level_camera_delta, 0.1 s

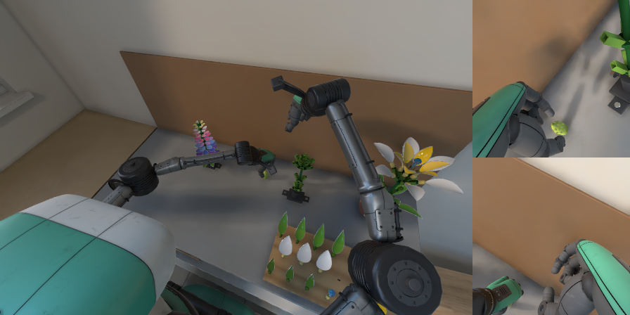R 115 442 491, -30 95 9, 26 0 96, 11, tips 17 28 106, 17 66 108, 6 43 74, -10 40 66, -21 39 59. L 54 704 506, 0 100 -1, -67 -1 -74, 19, tips 15 -23 124, 15 -71 125, 6 -43 75, -10 -40 66, -21 -39 60. Base. Camera 761, -7 76 64, 100 10 0

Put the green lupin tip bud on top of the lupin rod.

R500500500500500500501t500500500m500500500r500500500l500500500 L500516511500500500499t500500501i500500500m500500500r500501500l500500500 B500500500
